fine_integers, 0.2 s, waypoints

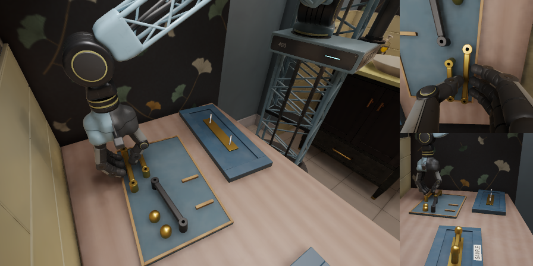R 928 -51 54, -7 2 -100, 95 -29 -7, 10, tips 0 -17 175, 30 18 177, 0 16 178, -30 18 177. Base. Camera 1058 355 461, -56 -55 -61, -73 68 5
92797,-5127,5447,-24805,-18324,670,1029,0,-1714,17475,3034,1788,17749,0,1646,17764,-3034,1797,17738,0,0,0

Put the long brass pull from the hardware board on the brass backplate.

92861,-5168,4494,-24806,-18334,635,1583,0,-2092,17555,3034,1882,17794,0,1891,17800,-3034,1874,17782,105,0,0
